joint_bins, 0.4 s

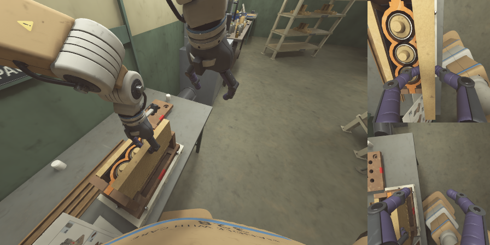R joints 157 -12 -120 90 -72 48 -54, 382 -104 501, 32 -28 -90, -65 -76 1, 69, tips 0 -43 146, 0 42 147. L joints 131 5 -119 113 -52 29 -104, 324 103 320, 0 1 -100, -51 -86 -1, 21, tips 0 16 146, 0 -21 147. Torso joints 579. Base. Camera 97 -5 688, 67 -6 -74, -8 -100 0

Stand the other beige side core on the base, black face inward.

128 128 128 129 128 127 129 140 128 128 128 128 128 128 125 127 126 128 129 124 128 11 128 128 128 128 128 128 129 128 128 128
